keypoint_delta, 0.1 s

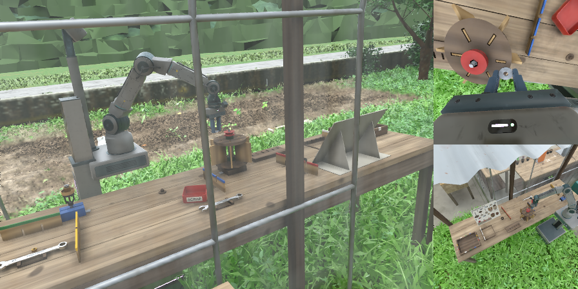R -39 416 1629, -1 100 0, -72 -1 -69, 30. Base. Camera 1464, -3 29 96, 100 9 0

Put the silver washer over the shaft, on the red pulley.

R537479524493499494508500508 B500500500
